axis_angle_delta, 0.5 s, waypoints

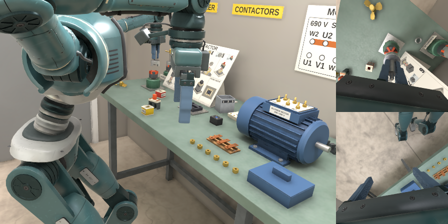R 301 -311 1066, 0 0 -100, 0 100 0, 110. L 266 718 978, 1 0 -100, 68 74 0, 15. Base. Camera 232 -865 1264, 7 93 -36, 100 -6 5

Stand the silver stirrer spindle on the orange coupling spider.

right position: 0.0 -0.1 0.0
left position: -0.6 0.4 -0.4; rotation: 0.29 0.30 -0.91 0.7; gripper: 1.2
base: 0.0 0.0 0.0
